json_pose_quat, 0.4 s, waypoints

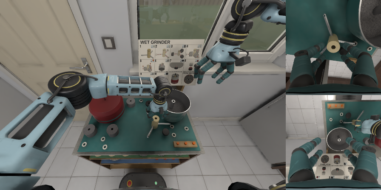R 446 -269 1207, 0 0 -100, 0 100 0, 59, tips 19 -38 131, 19 38 131, -19 38 131, -19 -38 131. L 418 -82 966, 0 0 -100, 17 -99 0, 42, tips 19 29 131, 19 -29 131, -19 -29 131, -19 29 131. Base. Camera 134 -3 1442, 68 -1 -73, -1 -100 0
{"right": {"position": [0.446, -0.269, 1.207], "rotation": [0.001, 0.000, -1.000, -0.001], "gripper": 0.059, "thumb": [0.019, -0.038, 0.131], "index": [0.019, 0.038, 0.131], "middle": [-0.019, 0.038, 0.131], "ring": [-0.019, -0.038, 0.131]}, "left": {"position": [0.418, -0.082, 0.966], "rotation": [0.001, 0.996, 0.085, 0.000], "gripper": 0.042, "thumb": [0.019, 0.029, 0.131], "index": [0.019, -0.029, 0.131], "middle": [-0.019, -0.029, 0.131], "ring": [-0.019, 0.029, 0.131]}, "base": [0.000, 0.000, 0.000]}

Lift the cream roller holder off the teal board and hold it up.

{"left": {"position": [0.418, -0.083, 0.917], "thumb": [0.019, 0.029, 0.130]}}
